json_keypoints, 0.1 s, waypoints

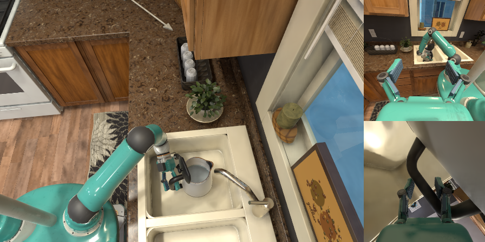R 157 -515 888, -84 -15 -52, -19 -82 54, 49. L 391 91 1319, -16 -99 -7, -99 16 1, 96. Camera -155 -554 2009, 51 -3 -86, -10 -99 -2
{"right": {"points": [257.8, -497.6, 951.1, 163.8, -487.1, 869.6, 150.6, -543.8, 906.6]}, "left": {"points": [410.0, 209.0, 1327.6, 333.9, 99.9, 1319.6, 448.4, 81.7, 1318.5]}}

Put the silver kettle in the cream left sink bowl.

{"right": {"points": [232.3, -531.1, 936.8, 139.1, -528.3, 854.9, 127.3, -578.5, 891.0]}, "left": {"points": [410.1, 210.3, 1327.4, 333.9, 101.2, 1319.5, 448.4, 83.0, 1318.5]}}
